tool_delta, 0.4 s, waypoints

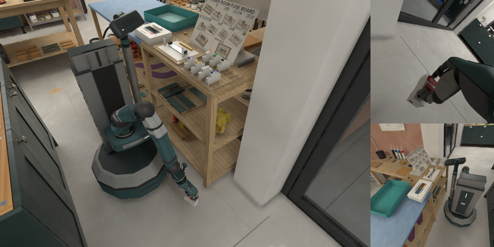R -1 1200 648, 0 100 0, 75 0 -66, 27, tips 15 16 124, 15 70 125, 7 45 64. Base. Camera 1486, -2 68 73, 100 3 0

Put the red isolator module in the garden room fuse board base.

R500501395500500500485t501516497i502484496m500500500
